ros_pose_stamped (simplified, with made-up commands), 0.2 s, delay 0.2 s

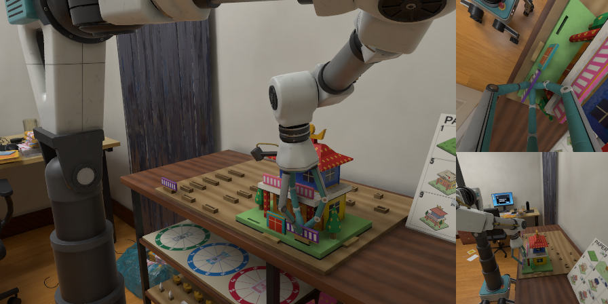R 372 -285 66, 15 0 -99, 99 -2 15, 2, tips 0 -11 199, 5 3 199, -4 3 200. Base. Camera -213 -733 432, 63 74 -26, 76 -65 -4
pose: {position: {x: 0.3723, y: -0.2853, z: 0.0660}, orientation: {x: 0.711, y: 0.699, z: 0.054, w: 0.052}}
gripper: {position: 0.0023}
thumb: {thumb_x: 0.0000, thumb_y: -0.0111, thumb_z: 0.1994}
index: {index_x: 0.0054, index_y: 0.0035, index_z: 0.1993}
middle: {middle_x: -0.0038, middle_y: 0.0035, middle_z: 0.1997}
base: {forward: 0.0000, left: 0.0000, turn_left: 0.000}

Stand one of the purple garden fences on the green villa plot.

pose: {position: {x: 0.3722, y: -0.2848, z: 0.0584}, orientation: {x: 0.713, y: 0.698, z: 0.055, w: 0.051}}
gripper: {position: 0.0000}
thumb: {thumb_x: 0.0000, thumb_y: -0.0020, thumb_z: 0.1967}
index: {index_x: -0.0045, index_y: -0.0031, index_z: 0.1948}
middle: {middle_x: 0.0072, middle_y: -0.0044, middle_z: 0.1944}
base: {forward: 0.0001, left: 0.0000, turn_left: 0.000}
